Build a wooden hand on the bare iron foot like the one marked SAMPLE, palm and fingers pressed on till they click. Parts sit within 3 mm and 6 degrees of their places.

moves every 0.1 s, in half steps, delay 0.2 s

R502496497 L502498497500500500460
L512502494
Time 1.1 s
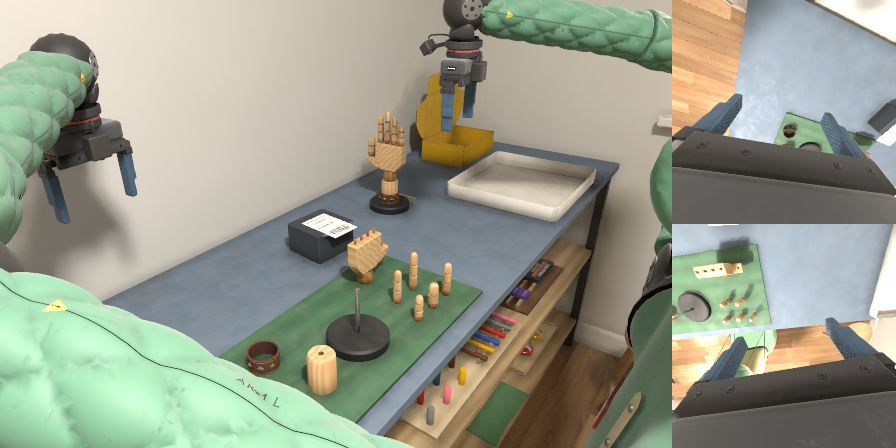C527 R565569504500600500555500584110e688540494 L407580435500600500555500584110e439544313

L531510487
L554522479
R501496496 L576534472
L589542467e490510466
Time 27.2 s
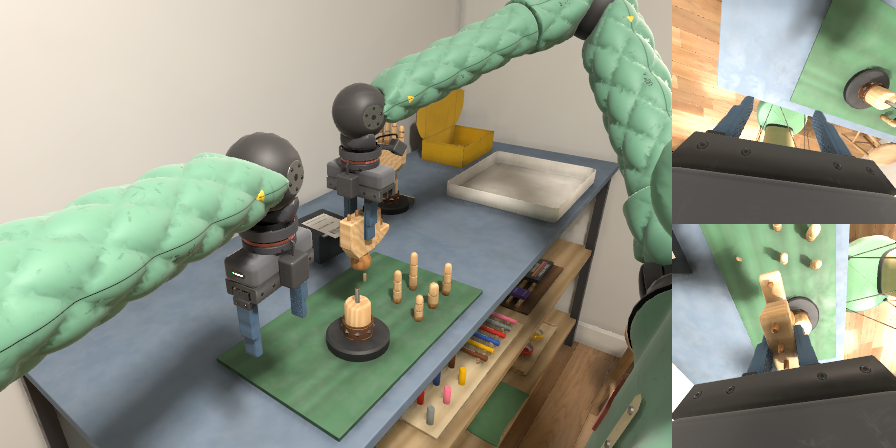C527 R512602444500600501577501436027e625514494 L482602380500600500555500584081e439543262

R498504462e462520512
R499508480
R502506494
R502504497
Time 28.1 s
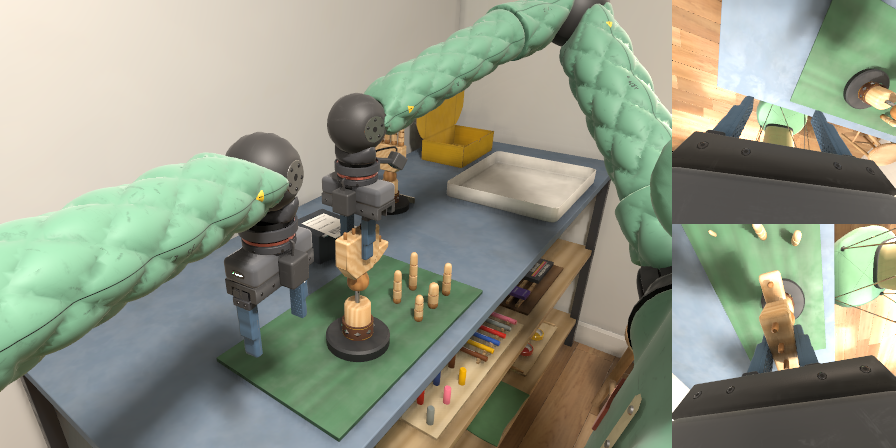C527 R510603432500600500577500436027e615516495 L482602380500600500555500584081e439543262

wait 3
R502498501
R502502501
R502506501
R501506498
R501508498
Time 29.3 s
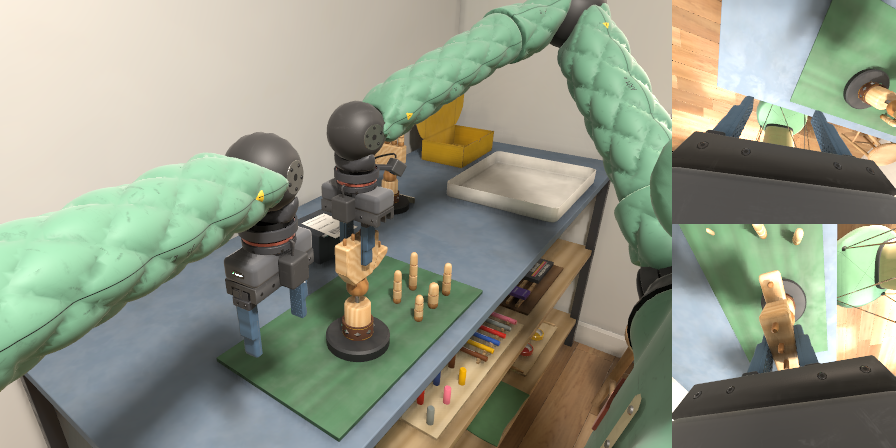C527 R510606432500600500577500436027e614517496 L482602380500600500555500584081e439543262

R503504500
R503512500
R501518498
R501520498
R501520498
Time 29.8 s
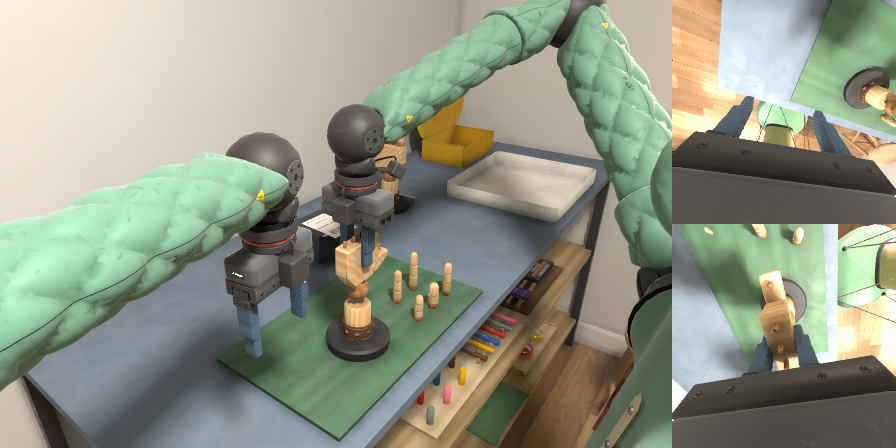C527 R510608432500600500577500436027e613517496 L482602380500600500555500584081e439543262

R501518498
R501516498
R501522498e483518510
R501522498
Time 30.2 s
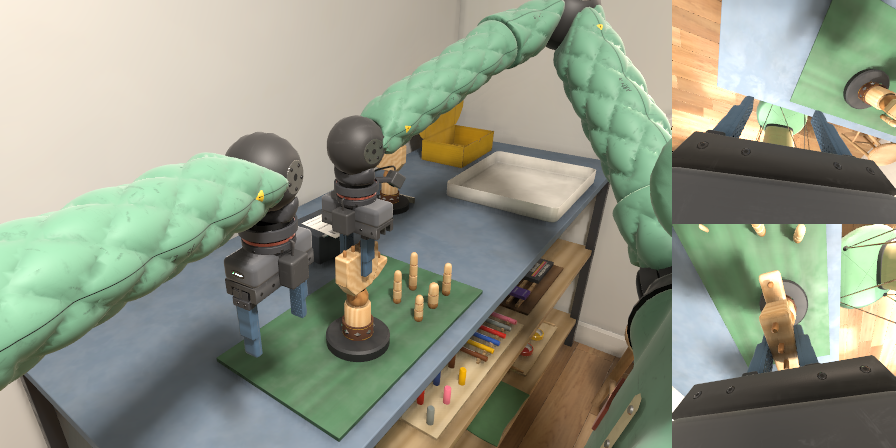C527 R510611432500600500577500436027e611518496 L482602380500600500555500584081e439543262

R502520497
R502506497 L500498500
R502494497
R502490497
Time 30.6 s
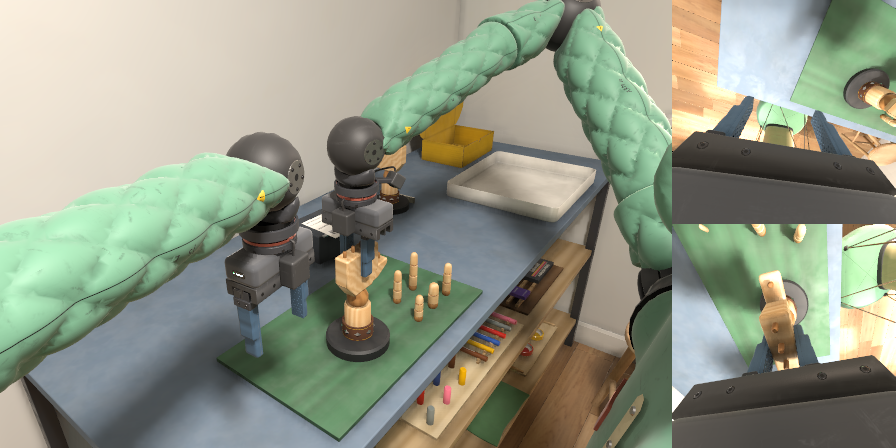C527 R510612432500600501577500436027e611518497 L482602380500600500555500584081e439543262

hold
hold
hold
R502492497499500502517
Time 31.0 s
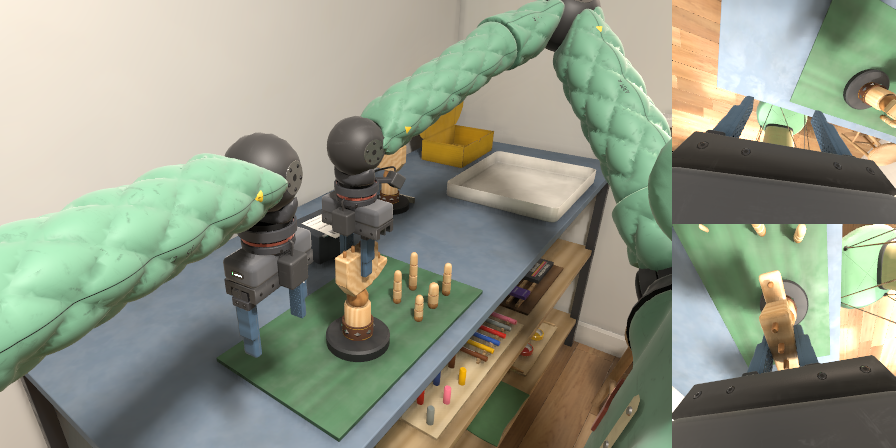C527 R510612432500600501577500436027e612518496 L482603380500600500555500584081e439544262

hold
hold
hold
R500494500500500500495
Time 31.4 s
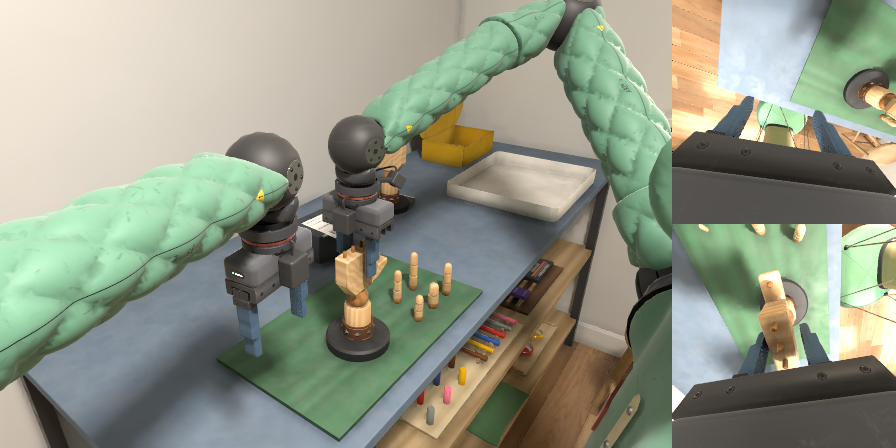C527 R510611432499600500577501436044e612518496 L482602380500600500555500584081e439543262

R502476501
R503454500
R507436505e514494498
R511432512e520498502
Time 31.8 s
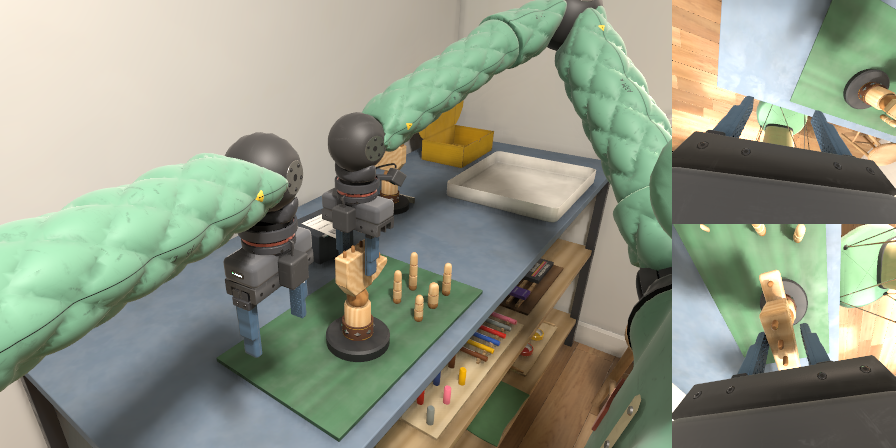C527 R510609432499600500577501436043e613518496 L482603380500600500555500584081e439543262

R519446525e531508507
R528474537e538518515
R544506548e548534526
R556534552e554548535
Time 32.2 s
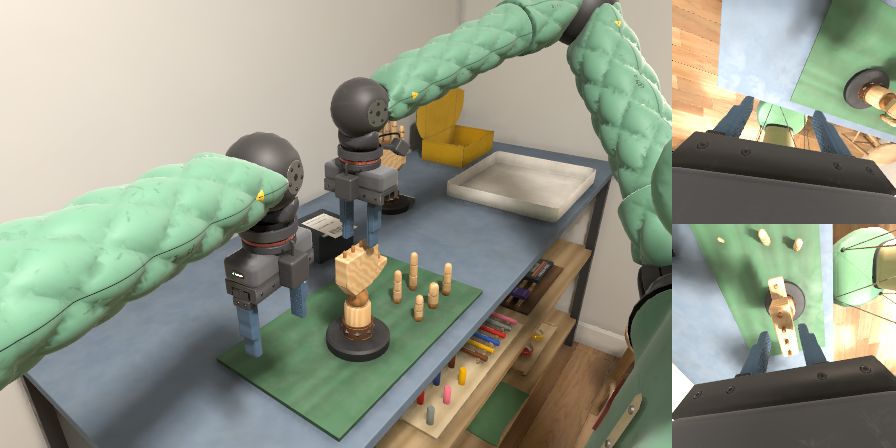C527 R512597435499600500577501436039e620516496 L482602380500600500555500584081e439543262

R568558550e558558539
R572568543e560564537
R578572535e565566533
R581572527e567570530
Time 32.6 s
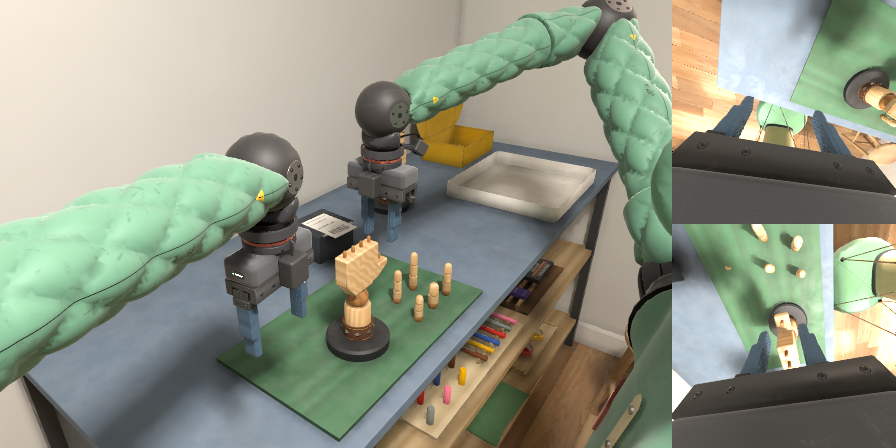C527 R522603445499600500577501436039e633525502 L482603380500600500555500584081e439543262

R587572522e573578529
R584566520
R566556522
R541546522
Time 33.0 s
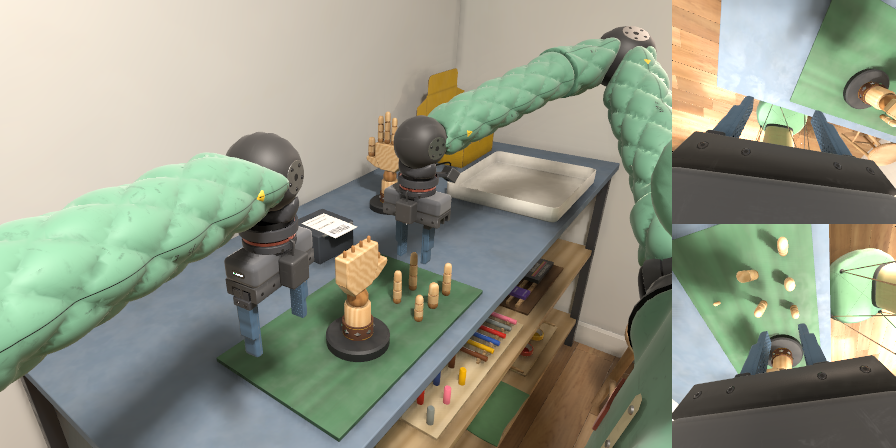C527 R539619452499600500577501436039e650541509 L482602380500600500555500584081e439543262

R521534515
R507520507
R502508501
R501504498
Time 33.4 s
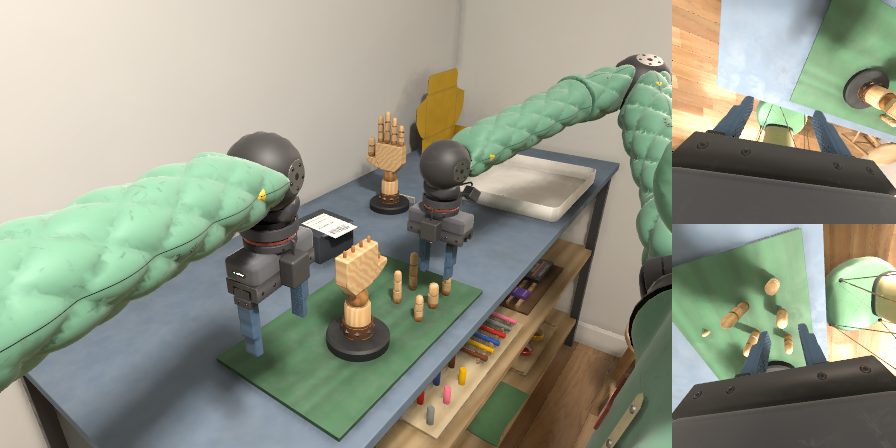C527 R549629456499600500577501436039e660552512 L482602380500600500555500584081e439543262

R500500497
hold
hold
hold
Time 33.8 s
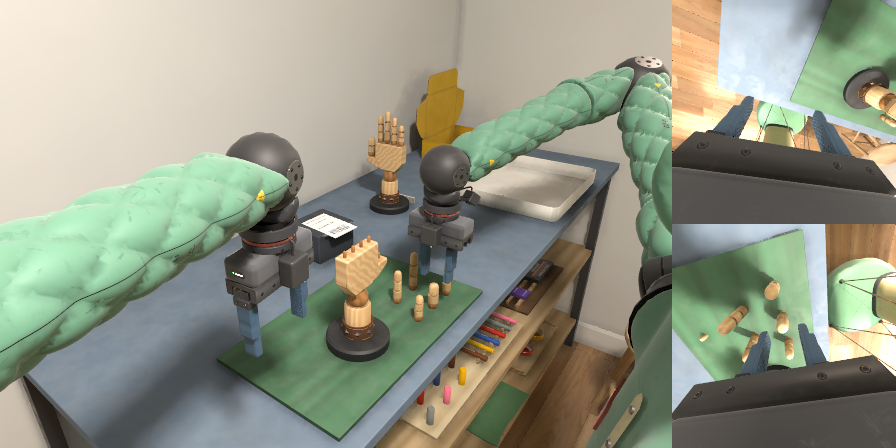C527 R549631457499600500577501436039e660553512 L482602380500600500555500584081e439543262

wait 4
R498510499
R498524499
R498538499
R501546498e474514509
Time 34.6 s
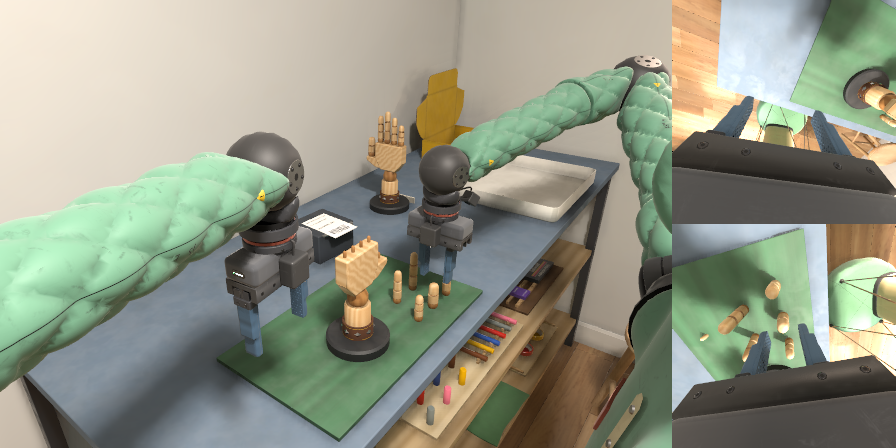C527 R549632457499600500577501436039e660553512 L482602380500600500555500584081e439543262

R502540497e479514509
R502526497e479510505
R500512497500500500500
hold
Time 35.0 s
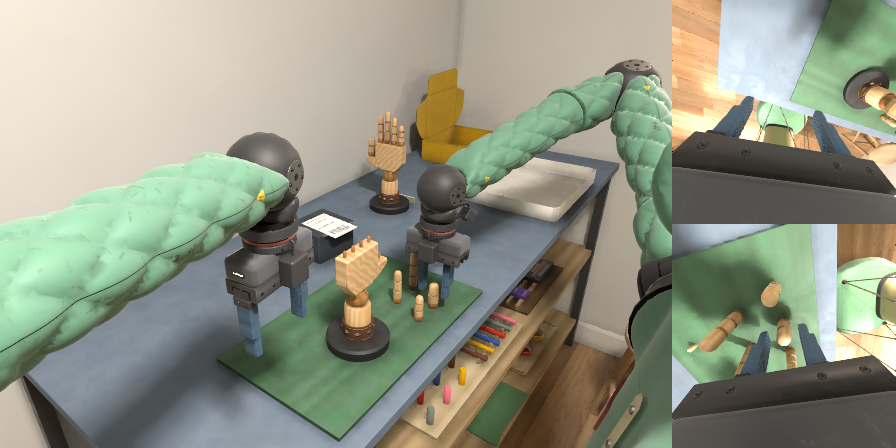C527 R549641457500600500577500436039e657555513 L482603380500600500555500584081e439543262

hold
R502496497500500500460
hold
hold
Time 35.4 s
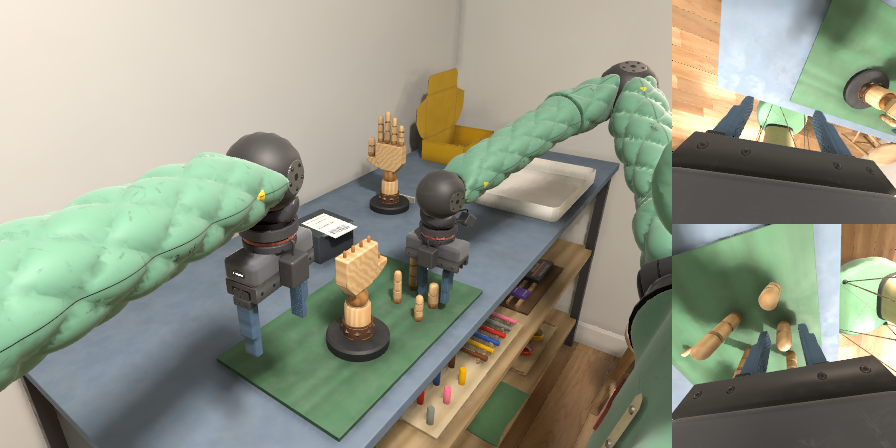C527 R548643457500600500577500436039e656556514 L482602380500600500555500584081e439543262

hold
hold
hold
hold
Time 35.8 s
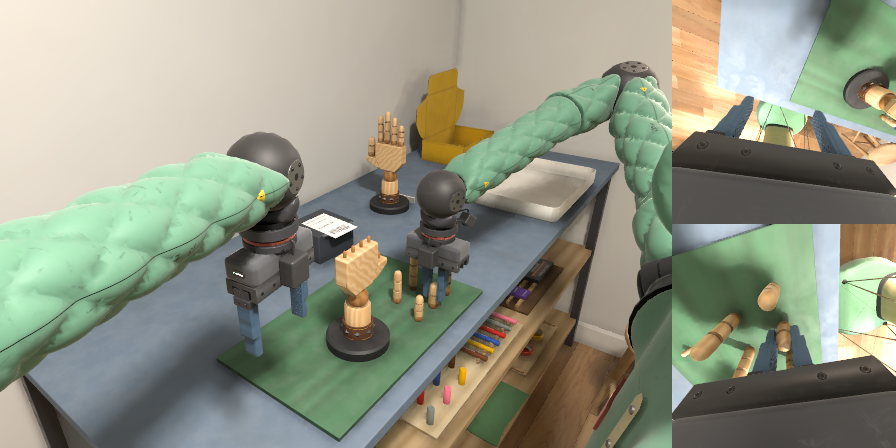C527 R549643457500600500577500436018e656556514 L482602380500600500555500584081e439543262

hold
R500478497
R497456498
R481430492
R466416486
R452408478e444434483
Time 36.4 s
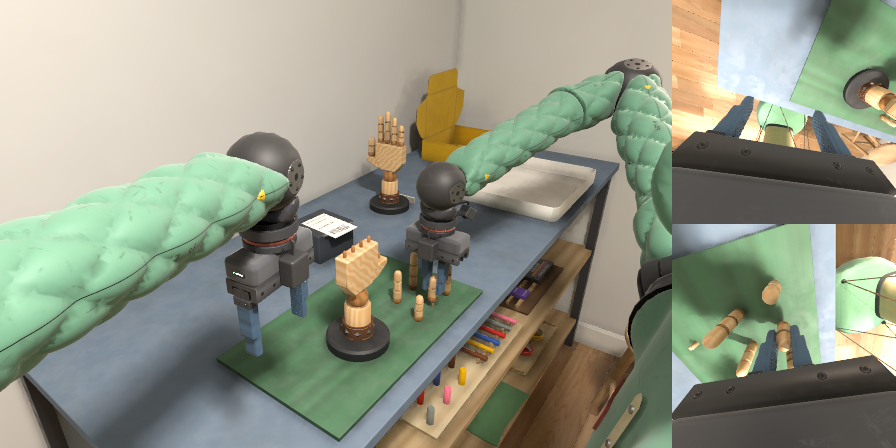C527 R548638457500600500577500436018e657554513 L482602380500600500555500584081e439543262

R442410474e437434482
R439414472e432432479
R437414471e432432475
R437418468e431436473
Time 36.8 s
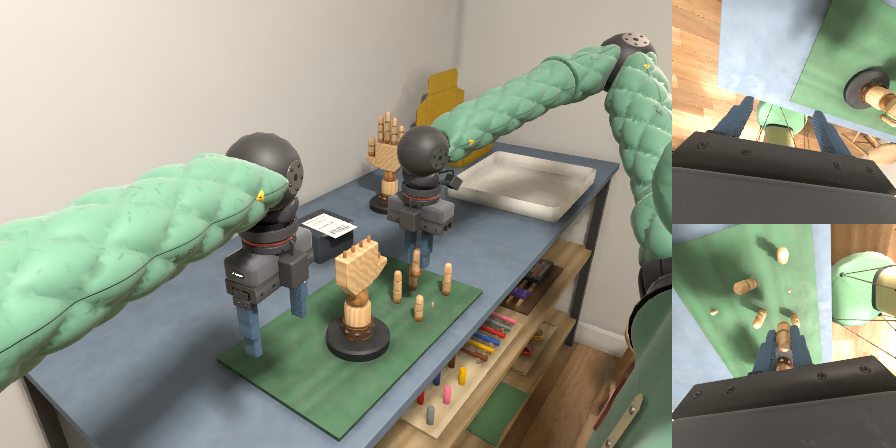C527 R537619453500600500577500436018e649541509 L482603380500600500555500584081e439543262

R437426468e429444472
R445442471e436454477
R458464476e445470484
R477486484
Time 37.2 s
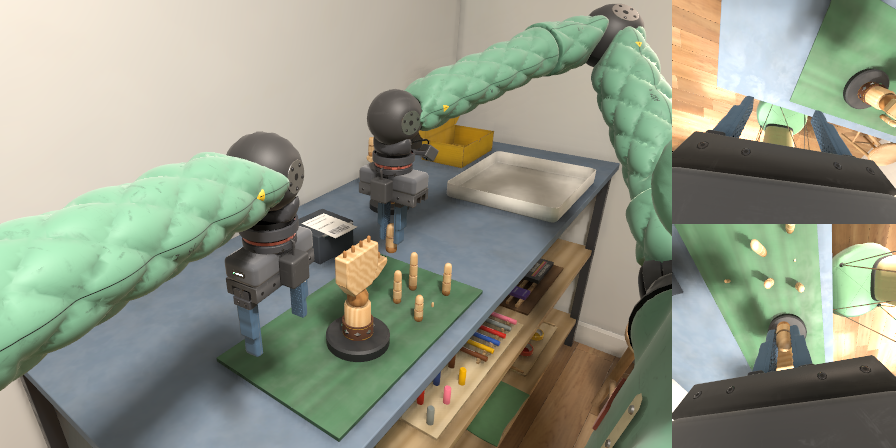C527 R524604447500600500577500436018e637528504 L482602380500600500555500584081e439543262

R491502491
R500508497
R503504500
R503502500
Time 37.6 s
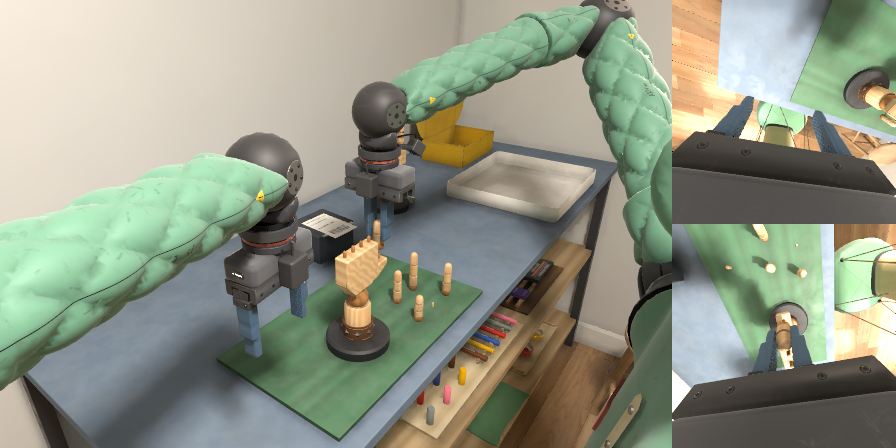C527 R520602444500600500577500436018e630523501 L482603380500600500555500584081e439543262

hold
hold
hold
hold
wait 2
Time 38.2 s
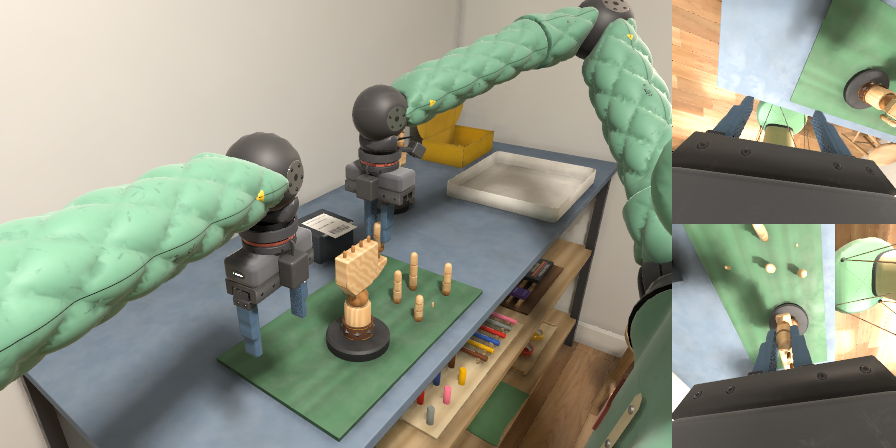C527 R520603444500600500577500436018e630524501 L482602380500600500555500584081e439543262

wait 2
R501500498
R502502497
R502506497
R501506498
R501508498
R501510498
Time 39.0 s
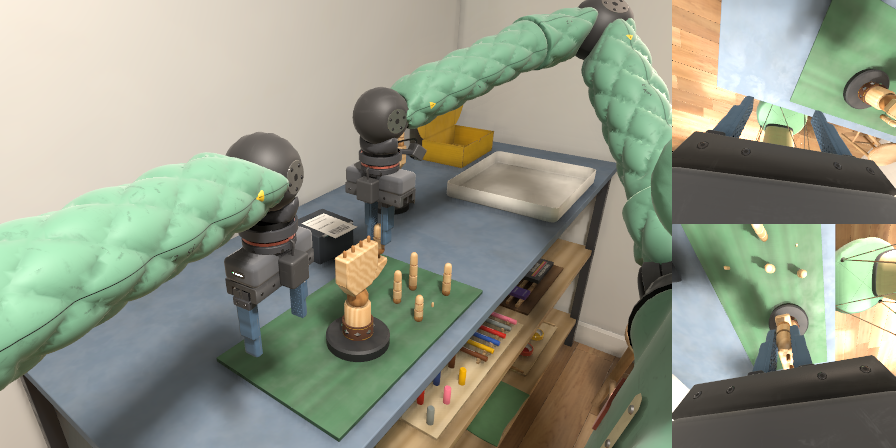C527 R520604444500600500577500436018e630524502 L482602380500600500555500584081e439543262

R501512498
R501514498
R501514498
R502518497
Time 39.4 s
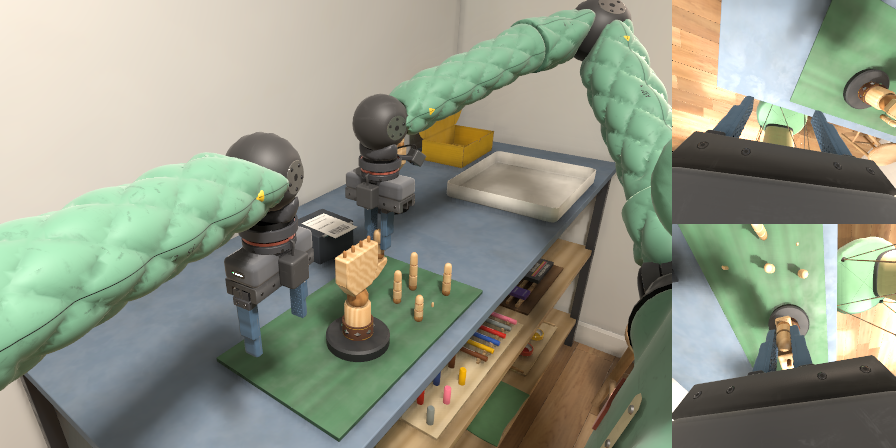C527 R520607444500600500577500436018e629524502 L482602380500600500555500584081e439543262

hold
hold
R501504498
R501494498
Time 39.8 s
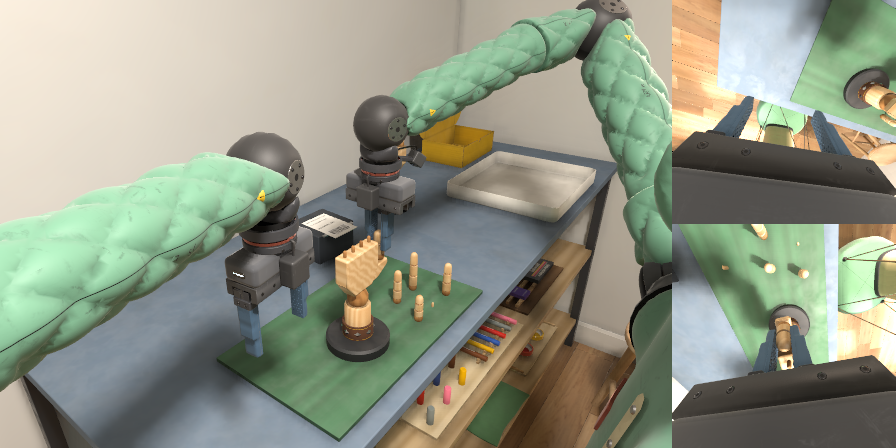C527 R520607444499600500577501436018e629524502 L482602380500600500555500584081e439543262

R502492497
hold
R502492497
hold
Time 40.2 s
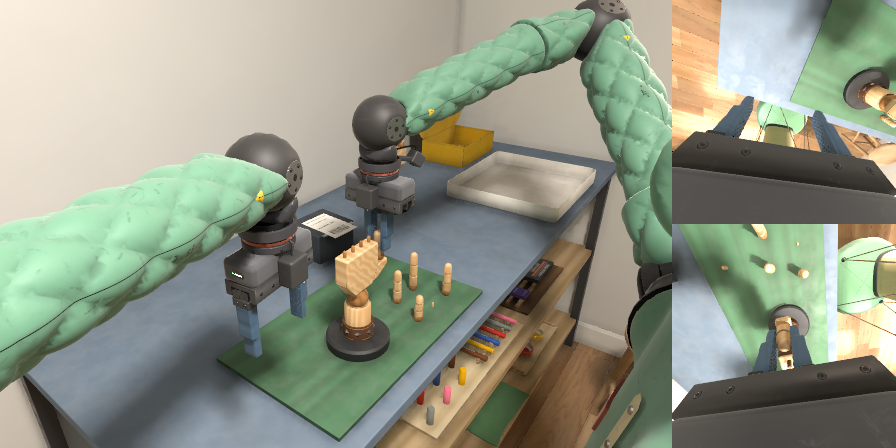C527 R520607444500600500577500436018e629524502 L482603380500600500555500584081e439543262

R502492497500500500517
hold
hold
hold
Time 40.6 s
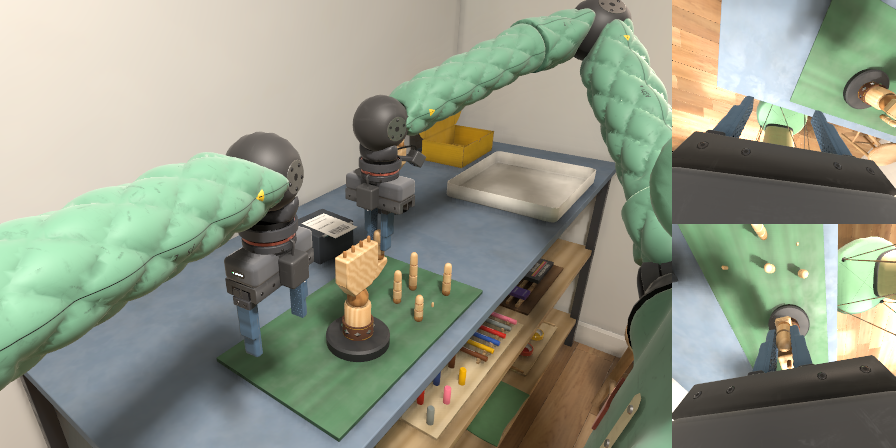C527 R520606444500600500577500436029e629524502 L482602380500600500555500584081e439543262

R500496500
R500480500e492504501
R503462500e498500499
R508456503500500500503
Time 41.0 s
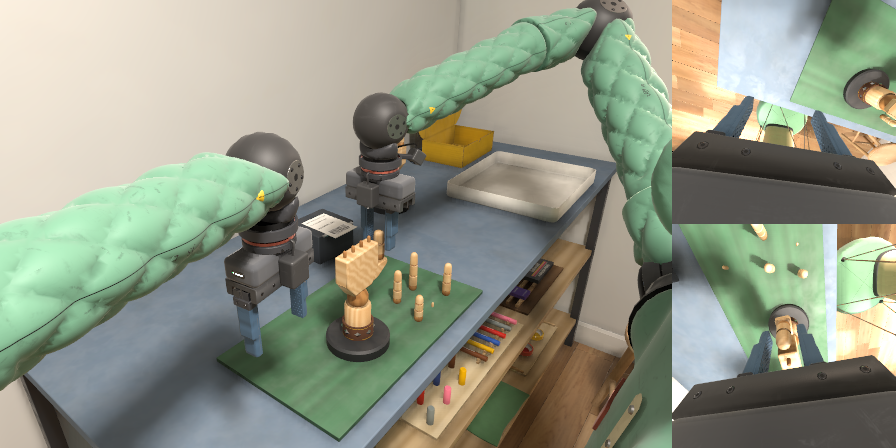C527 R520606444500600500577500436035e629524502 L482602380500600500555500584081e439543262

R513464509
R521496522
R529528535
R535558547
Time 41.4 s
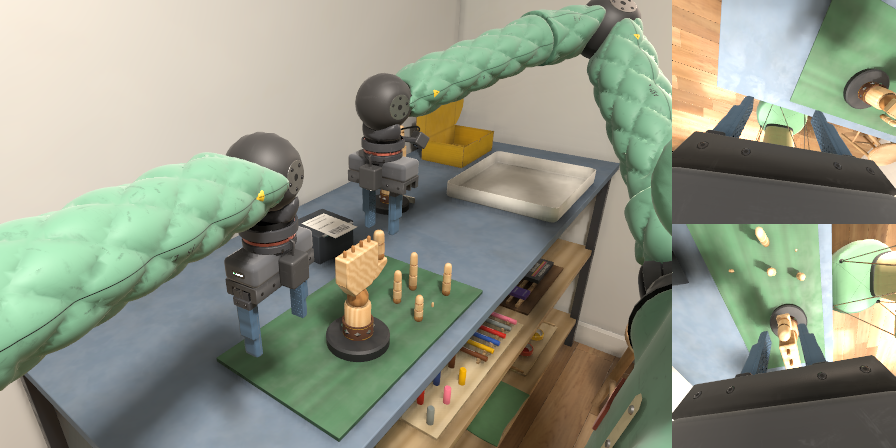C527 R522598446500600500577500436038e633524501 L482602380500600500555500584081e439543262

R536574552e530562533
R533582550e526564533
R526578543e516556526
R517564529e505538518
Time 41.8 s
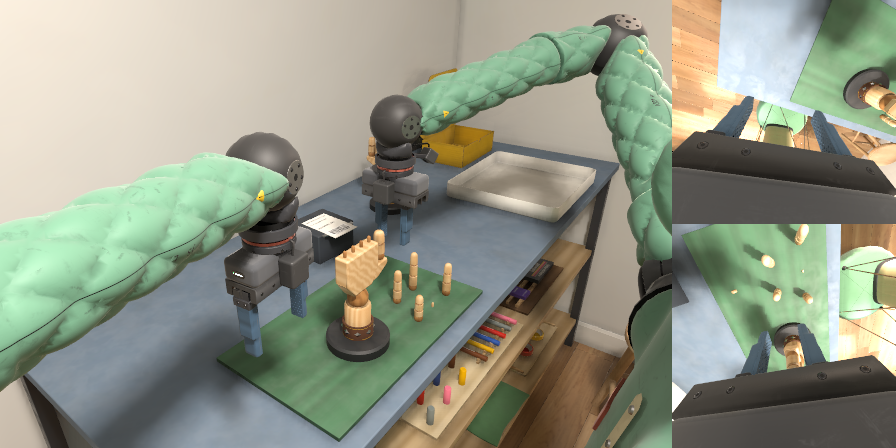C527 R528611456500600500577500436038e641533506 L482602380500600500555500584081e439543262

R510546514e494524513
R504528505e487512508
R500516500e487506505
R501508498e488504504
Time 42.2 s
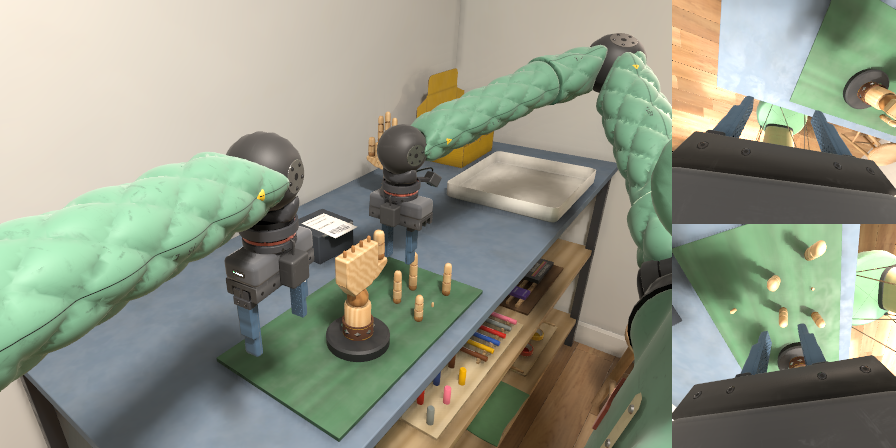C527 R531624462500600500577500436038e645542510 L482602380500600500555500584081e439543262

R501504498e489502502
Re489500502
hold
hold
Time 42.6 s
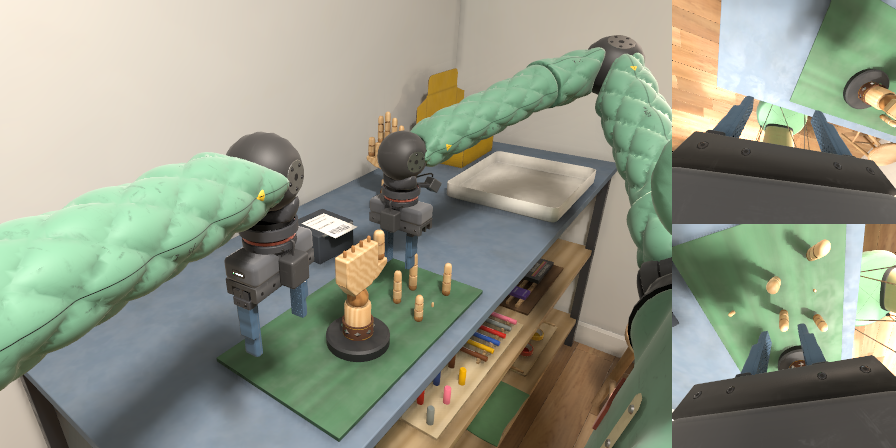C527 R531626462500600500577500436038e644543511 L482603380500600500555500584081e439543262

hold
R501510496502498501500
R500528497
R501546498
R501552498
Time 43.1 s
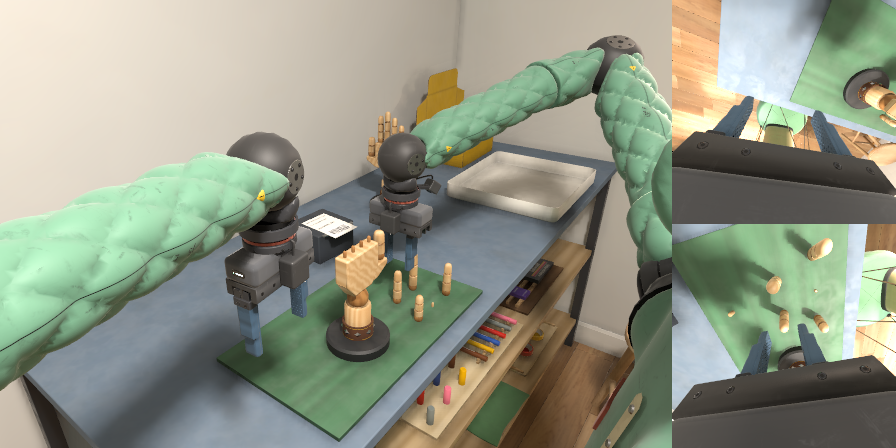C527 R531628462499600500578501437038e644543511 L482602380500600500555500584081e439543262

R502542497e475514507
R501530496e478514507
R501512498e485508504
Re489502502
